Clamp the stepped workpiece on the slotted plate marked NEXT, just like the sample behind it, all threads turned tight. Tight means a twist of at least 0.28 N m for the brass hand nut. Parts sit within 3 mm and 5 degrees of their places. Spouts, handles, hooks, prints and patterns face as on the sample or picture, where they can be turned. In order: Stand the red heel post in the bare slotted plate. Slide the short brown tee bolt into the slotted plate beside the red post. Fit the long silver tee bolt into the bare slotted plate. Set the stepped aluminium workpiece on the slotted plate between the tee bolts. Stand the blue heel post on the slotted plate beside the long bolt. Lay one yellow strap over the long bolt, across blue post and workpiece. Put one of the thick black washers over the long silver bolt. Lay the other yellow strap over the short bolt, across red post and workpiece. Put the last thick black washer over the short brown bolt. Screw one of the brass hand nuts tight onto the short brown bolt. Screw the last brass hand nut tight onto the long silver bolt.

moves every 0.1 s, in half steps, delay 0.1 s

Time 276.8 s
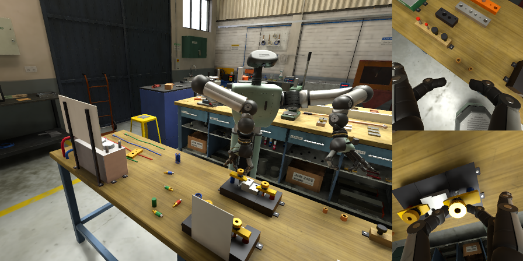C520 R559633466500600500444500583029t500476644i523586642m500522646r477586642e507536513 L666616442495582443400500509039t500530629i523399631m500472631r477397629e728545526

R499500503499602498500
R499500503499602498500e503504497
R496500502500602500500t500511497m500484495
R499500503500602500500e506500498
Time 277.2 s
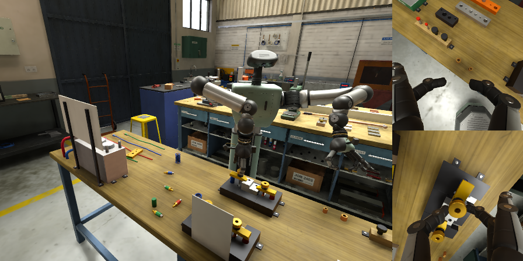C520 R559633466500600500518500598029t500476645i523586642m500522646r477586642e507536513 L666616442495582443400500509039t500530629i523399631m500472631r477397629e728545526

R498500501499604498500t500510497m500485496e504496500
R498500501499600498500e502502499
R497500503499602498500m500486496e502500499
R497500503499602498500
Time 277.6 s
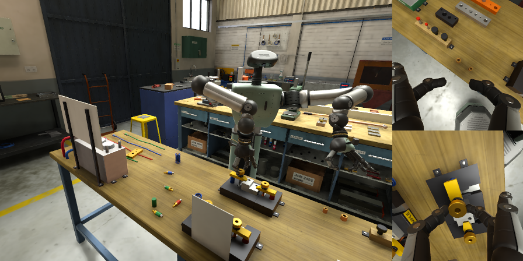C520 R559633466500600500582500557029t500475645i523586642m500523646r477586642e507536513 L666616442495582443400500509039t500530629i523399631m500472631r477397629e728545526

R497500503500602500500t500509497e506500498
R496500502500602500500m500487496e506498498
R499500503500602500500e506498498
R497500503499602498500m500486496e504500498
